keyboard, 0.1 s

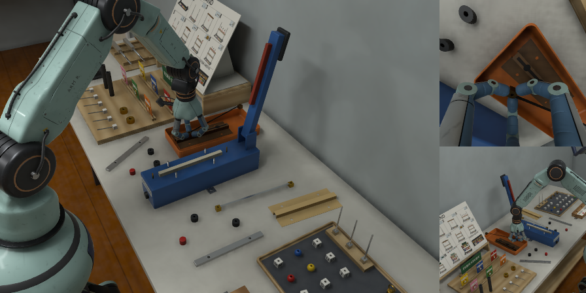R -95 813 1086, 3 100 4, 73 -5 68, 12, tips 0 -14 131, 13 7 132, -12 7 132. Base. Camera 863, 0 62 78, 100 0 0

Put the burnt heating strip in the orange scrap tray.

> a1 f7 k1 x12
